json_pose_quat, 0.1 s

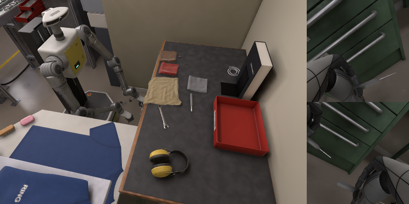R 498 -95 309, 0 3 -100, 98 -19 0, 0, tips 17 37 122, 20 60 123, 7 48 69, -11 46 62. L 589 100 299, 0 -2 -100, -100 0 0, 0, tips 18 -40 122, 20 -61 124, 7 -48 69, -11 -47 60. Base. Camera 924 -1001 1820, -12 61 -78, 98 18 -1
{"right": {"position": [0.498, -0.095, 0.309], "rotation": [0.011, -0.770, -0.638, -0.012], "gripper": 0.000, "thumb": [0.017, 0.037, 0.122], "index": [0.020, 0.060, 0.123], "middle": [0.007, 0.048, 0.069], "ring": [-0.011, 0.046, 0.062]}, "left": {"position": [0.589, 0.100, 0.299], "rotation": [0.006, 0.707, -0.708, 0.006], "gripper": 0.000, "thumb": [0.018, -0.040, 0.122], "index": [0.020, -0.061, 0.124], "middle": [0.007, -0.048, 0.069], "ring": [-0.011, -0.047, 0.060]}, "base": [0.000, 0.000, 0.000]}

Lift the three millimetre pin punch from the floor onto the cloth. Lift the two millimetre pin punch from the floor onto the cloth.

{"right": {"position": [0.498, -0.095, 0.314], "thumb": [0.017, 0.041, 0.121], "index": [0.020, 0.055, 0.121], "middle": [0.007, 0.048, 0.070]}, "left": {"position": [0.588, 0.099, 0.305], "thumb": [0.018, -0.046, 0.120], "index": [0.020, -0.057, 0.122], "middle": [0.007, -0.048, 0.068], "ring": [-0.011, -0.047, 0.061]}}
